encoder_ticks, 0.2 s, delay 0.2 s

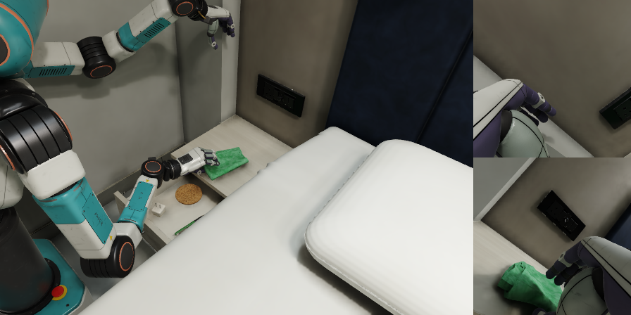R joints 26 14 -36 95 -66 -49 84, 638 -110 150, 65 -14 -74, 73 -16 67, 41, tips 15 19 122, 21 75 123, 4 75 123, -13 75 119, -28 77 107. L joints 93 3 -37 77 11 -88 36, 819 1 512, 26 0 -97, -97 0 -26, 59, tips 15 -10 122, 21 -85 123, 4 -85 123, -13 -86 120, -27 -87 105. Torso joints 36. Camera 28 -778 1035, 55 48 -69, 69 -73 4
2346,2211,1633,3130,1300,1490,3005,41,15,19,122,21,75,123,4,75,123,-13,75,119,-28,77,107,3101,2077,1622,2919,2174,1051,2453,59,15,-10,122,21,-85,123,4,-85,123,-13,-86,120,-27,-87,105,36

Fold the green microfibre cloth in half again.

2321,2225,1623,3193,1342,1458,2958,43,15,18,122,21,75,123,4,75,123,-13,75,119,-28,77,107,3101,2077,1622,2919,2174,1052,2453,60,15,-10,122,21,-85,123,4,-84,123,-13,-86,120,-27,-87,105,36
